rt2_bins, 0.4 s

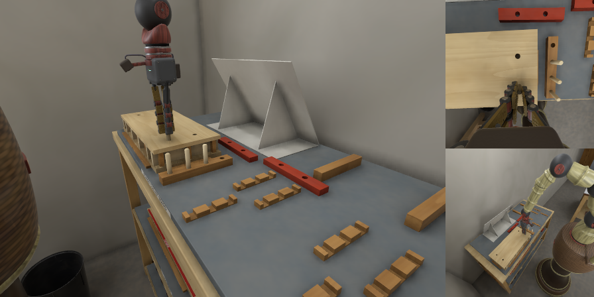R 517 -5 125, 0 0 -100, -23 -97 0, 9. Base. Camera 184 -571 321, 64 67 -38, 71 -70 -3

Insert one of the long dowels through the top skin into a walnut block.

0 127 127 115 128 128 128 255 128 128 128
